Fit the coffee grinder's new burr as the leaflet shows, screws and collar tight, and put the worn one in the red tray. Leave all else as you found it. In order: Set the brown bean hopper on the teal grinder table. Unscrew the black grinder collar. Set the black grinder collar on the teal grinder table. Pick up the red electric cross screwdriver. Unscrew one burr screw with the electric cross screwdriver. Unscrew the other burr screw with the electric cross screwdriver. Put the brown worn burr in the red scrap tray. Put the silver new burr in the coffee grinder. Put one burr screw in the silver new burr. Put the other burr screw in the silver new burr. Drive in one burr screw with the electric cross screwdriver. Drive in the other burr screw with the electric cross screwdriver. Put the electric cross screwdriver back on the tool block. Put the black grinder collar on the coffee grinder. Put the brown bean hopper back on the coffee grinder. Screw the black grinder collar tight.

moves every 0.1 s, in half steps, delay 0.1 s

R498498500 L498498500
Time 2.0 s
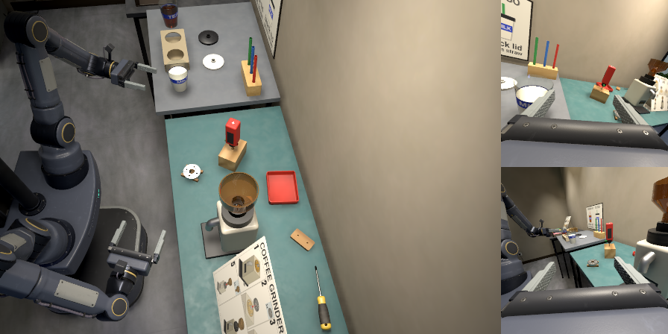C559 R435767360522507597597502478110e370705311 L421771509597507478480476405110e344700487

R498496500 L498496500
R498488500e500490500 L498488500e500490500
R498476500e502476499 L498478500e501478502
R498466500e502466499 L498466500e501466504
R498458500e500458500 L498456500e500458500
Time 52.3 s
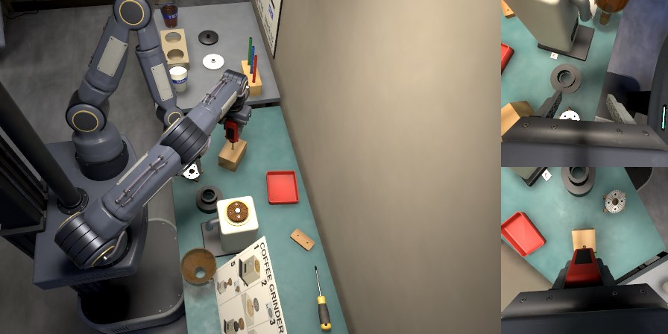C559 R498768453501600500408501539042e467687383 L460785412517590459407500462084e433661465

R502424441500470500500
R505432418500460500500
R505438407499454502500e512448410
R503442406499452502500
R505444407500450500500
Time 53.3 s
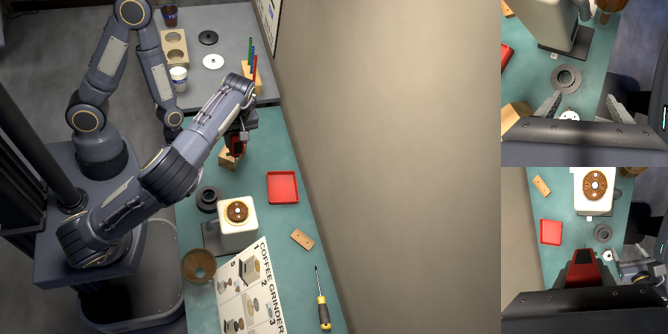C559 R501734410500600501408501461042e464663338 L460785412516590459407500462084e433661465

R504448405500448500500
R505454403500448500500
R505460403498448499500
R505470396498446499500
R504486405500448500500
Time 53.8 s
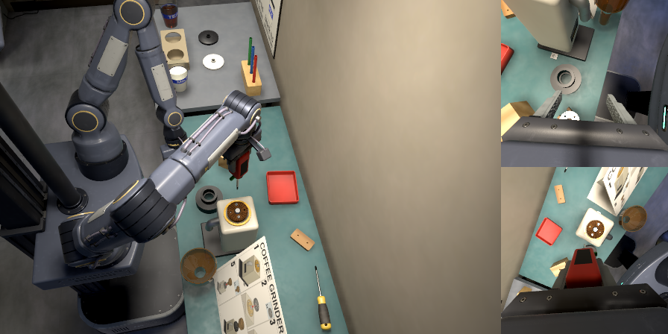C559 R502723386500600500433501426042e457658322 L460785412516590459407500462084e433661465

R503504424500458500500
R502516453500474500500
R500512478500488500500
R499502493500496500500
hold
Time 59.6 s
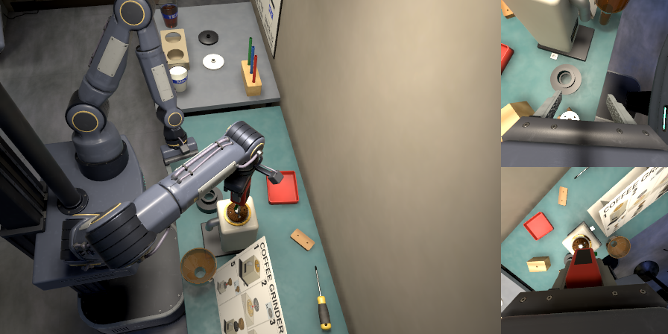C559 R503725371500600501460501408042e452657313 L460785412516590460407500462084e433661465

R491494544
R492496525
R495498507
hold
hold
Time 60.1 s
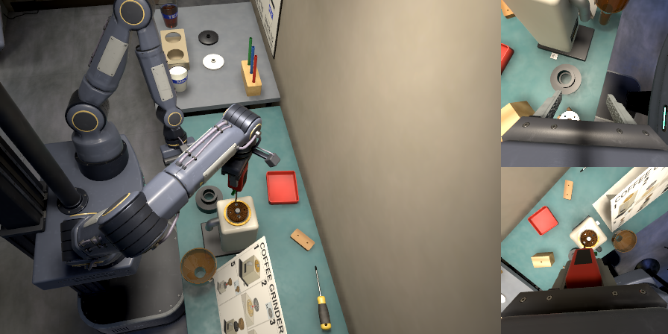C559 R502725379499600500460500408042e455658317 L460785412517590459407500462084e433661465

R498498499
R501508498
R503518497
R501522498
R498522499
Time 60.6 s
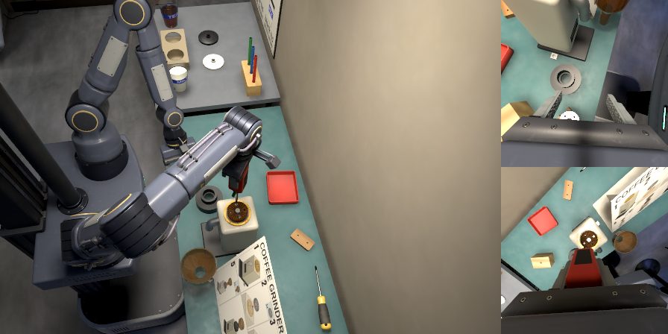C559 R502727378499600500460500408042e456659316 L460785412517590459407500462084e433661465

R498518499
R498518499
R499516497
hold
R499514497
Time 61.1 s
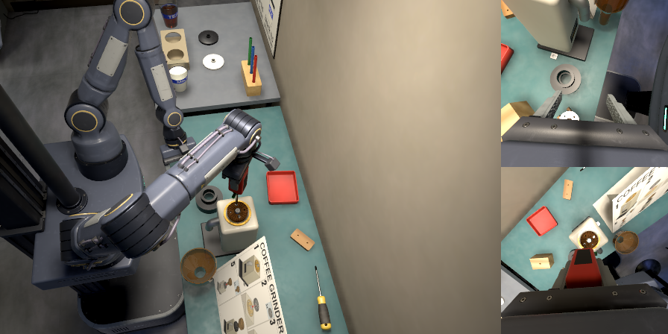C559 R502729379500600500460500408042e456659317 L460785412517590459407500462084e434661465

hold
hold
hold
R499514497
R499512497
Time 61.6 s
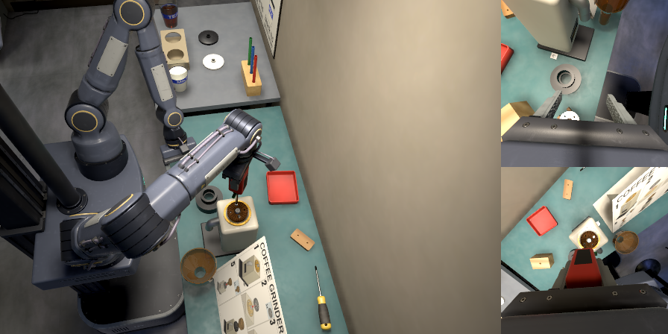C559 R502728379499600500460500408042e456659317 L460785412517590459407500462084e434661465

hold
hold
R498514499
hold
hold
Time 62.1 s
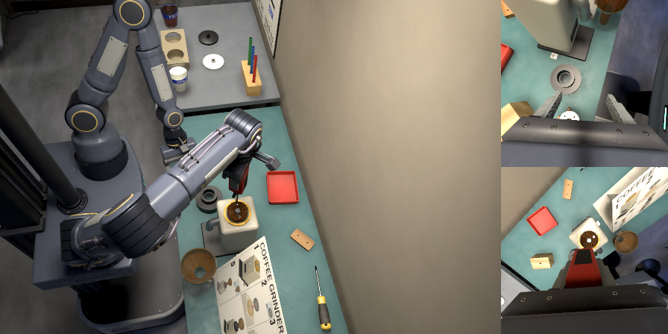C559 R502728379499600500460500408042e456659317 L460785412517590459407500462084e433661465

R499514497
hold
R499514497
hold
R499514497
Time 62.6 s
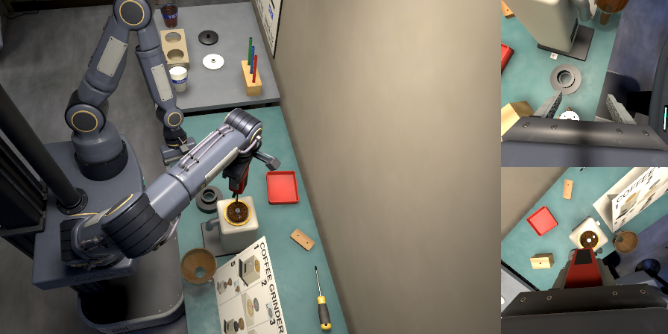C559 R502728379499600500460500408042e456659317 L460785412517590459407500462084e434661465

hold
R498514499
hold
R499514497
R499514497
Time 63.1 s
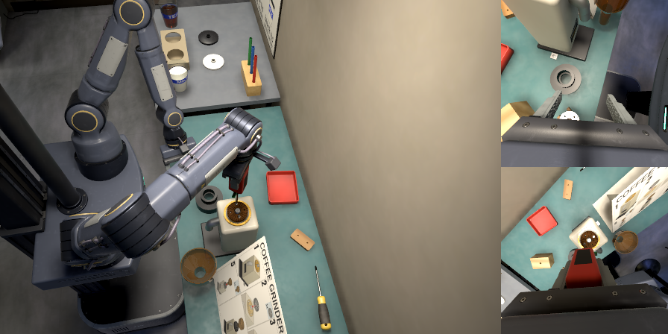C559 R502728379499600500460500408042e456659317 L460785412517590459407500462084e433661465

hold
hold
hold
R498512499
hold
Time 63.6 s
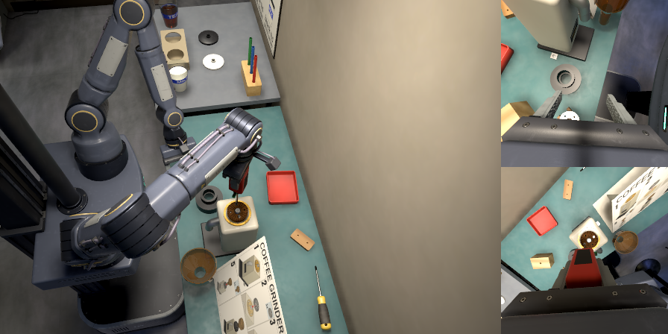C559 R502728379499600500460500408042e456659317 L460785412517590459407500462084e433661465

R498514499
hold
hold
hold
hold
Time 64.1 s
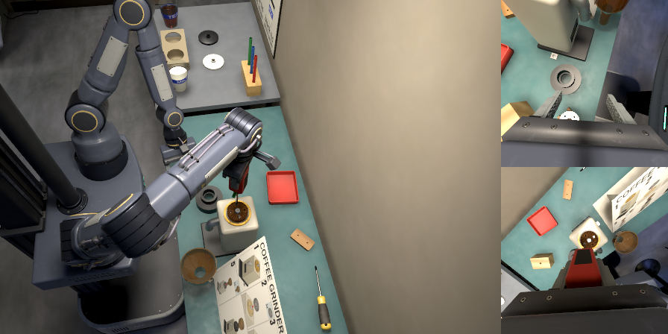C559 R502728379499600500460500408042e456659317 L460785412517590459407500462084e433661465

R497504497
R497494497
R498484499
R498476499
R496482500
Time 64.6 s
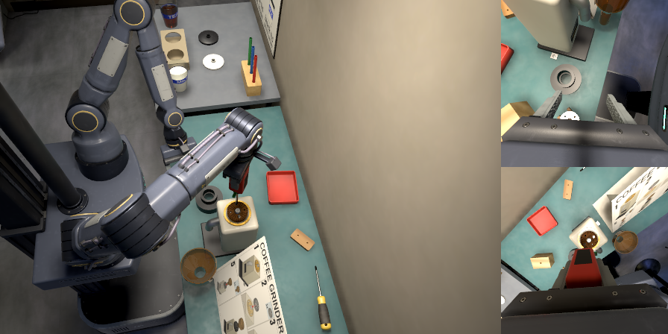C559 R503726378499600500460500408042e455658317 L460785412516590459407500462084e433661465

hold
R498496499
hold
hold
hold
R489486480500512500500 L518486483494502498500
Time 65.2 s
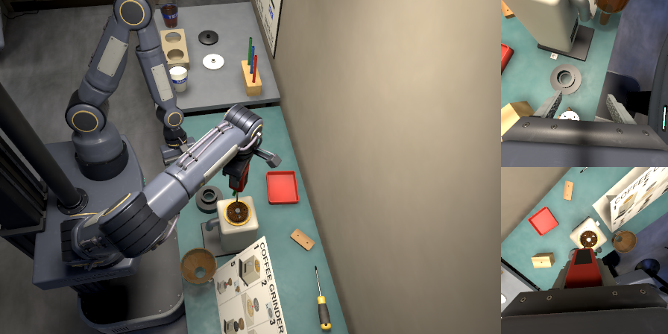C559 R502724378499600500460500408042e455658317 L460785412517590459407500462084e433661465

R479476457500526500500 L539470466489506496500
R469474433500540500500 L556458451483508493500
R463480420500550500500 L569450441480510492500
R461496415500554500500 L575446437477510493500
R463512420500550500500 L572446439477510493500e520520510
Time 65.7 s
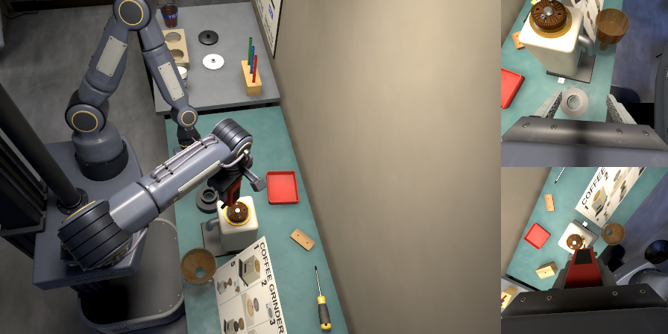C559 R496720363500600501433500426042e441653310 L474775401518583447405500469084e434661465

R468520435499542502500 L574444439477510493500e525526512
R477518456499528502500 L573446441477510493500e532526506
R487510478500514500500 L573448441477510493500
L568448443477508493500
L555454453481506494500
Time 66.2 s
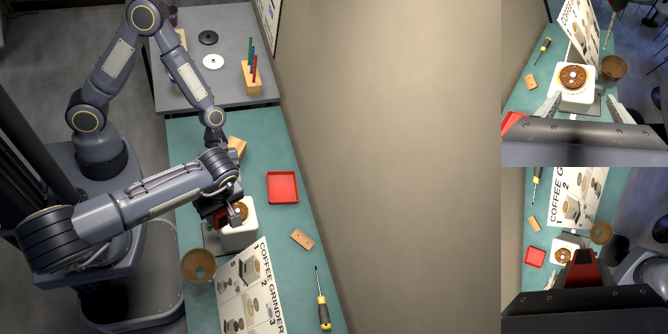C559 R490725350499600501415500448042e427650306 L494760384516568429402500478084e441667465

L539468468486506497500
R497496501 L521482480
L505494493
L498498499498500499500
hold
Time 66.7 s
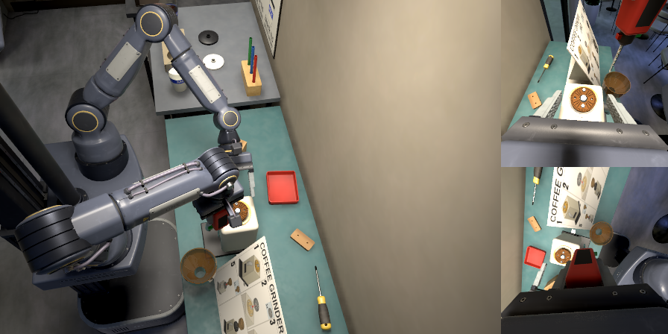C559 R490725350499600501415500448042e427650306 L502755378514562423402500482084e446671464

hold
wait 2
L497500503
hold
L497498503
hold
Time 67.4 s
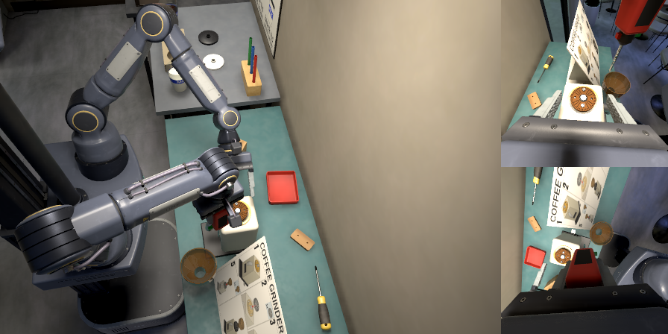C559 R490725351499600501415500448042e427650306 L502755378514562423402500482084e446671465

hold
hold
L500520489
L505542478
L504546474
L502536479
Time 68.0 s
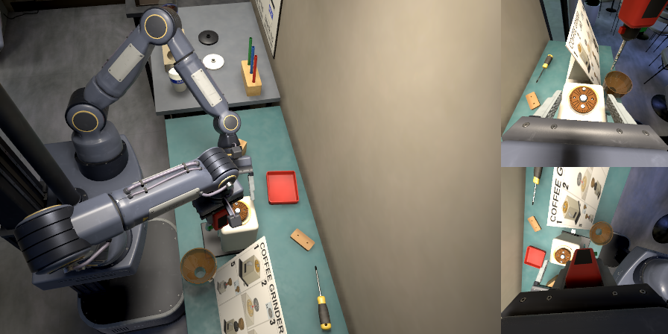C559 R490725351499600501415500448042e427650306 L502761375514562423402500482084e451676463

L500528485
L500522489
L500510496
hold
hold
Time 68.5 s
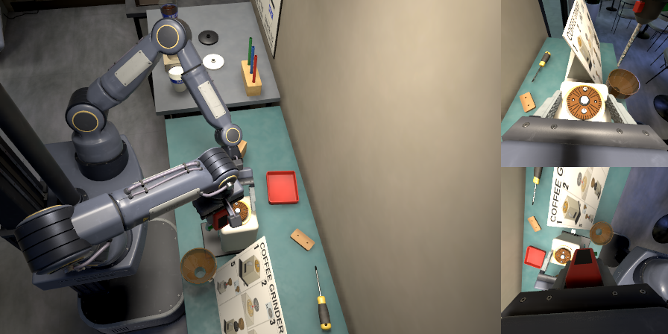C559 R490725351499600501415500448042e427650306 L503767372515562423402500482084e455680462

L497498501500500500460
L498498499500500500460
L498498499500500500460
hold
L497498501500500500460
L497498501500500500490
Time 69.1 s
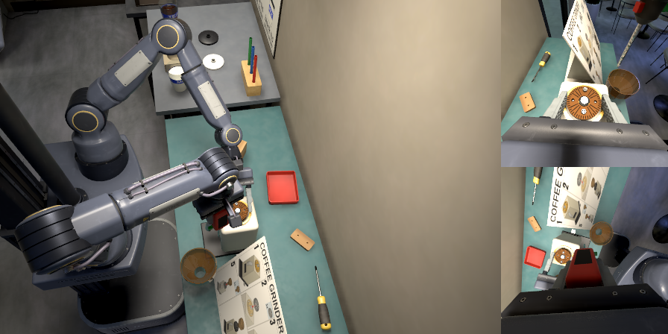C559 R490725350499600501415500448042e427650306 L503767372514562423402500482063e455680462

L497498501500500500490
L497498501500500500490
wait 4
L497482501
L502466505500498500500
L521466523501486498500
L541478547501474498500
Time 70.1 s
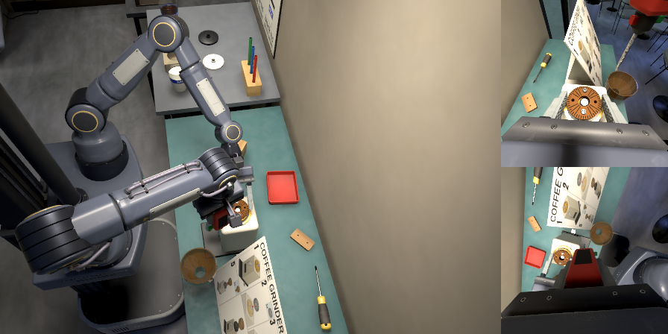C559 R490725350499600501415500448042e427650306 L505762373518562424403500478063e452676462

L561492568498462499500
L572502579498456499500
L574510584500454500500
L574516584500454500500
L567532579500456500500
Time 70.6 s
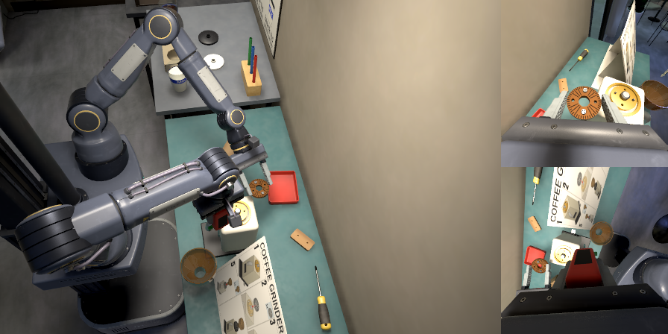C559 R490725351499600501415500448042e427650306 L524763394546562436419500442063e449678469

L561548572500460500500
L554564565501464498500
L548574558501468498500
L540580551500474500500
L534586544498476499500
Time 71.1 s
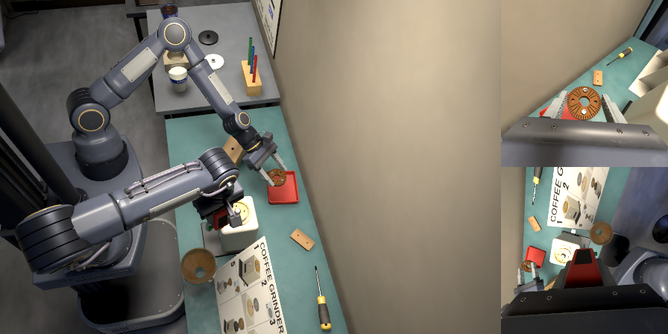C559 R490725351499600501415500448042e427650306 L539781411564562454441500419063e455698480

L530592538501478498500e516614530
L524588531501482498500
L517572522500488500500
L510552517500492500500
L503526508
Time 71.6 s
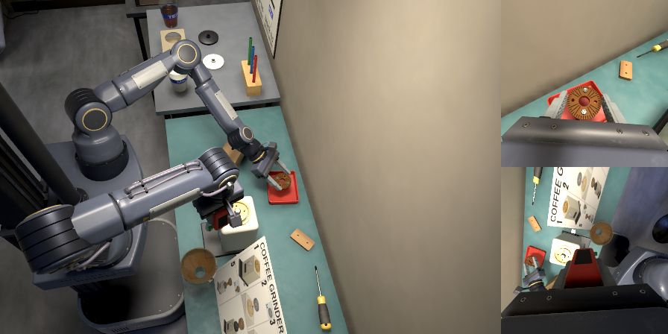C559 R490725351499600501415500448042e427650306 L545802419570562464454500411063e458720485

L499506502
L498498499500498500500
hold
hold
hold
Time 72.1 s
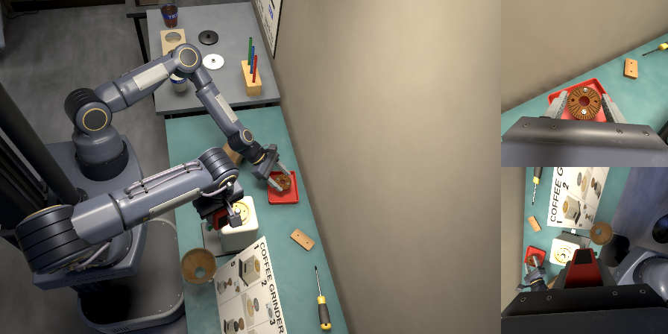C559 R490725351499600501415500448042e427650306 L546804419570562465455500410063e458724485

hold
hold
L500496500
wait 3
L498520499
L500540500
L500546500
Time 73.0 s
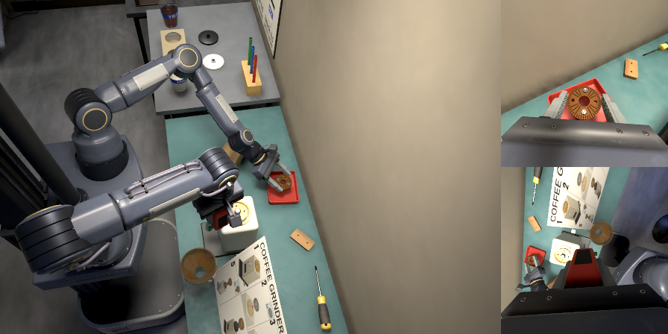C559 R490725351499600501415500448042e427650306 L546806419570562465455500411063e458726485

L499538502498500499500
L498526499
L497514501
L496504499
hold
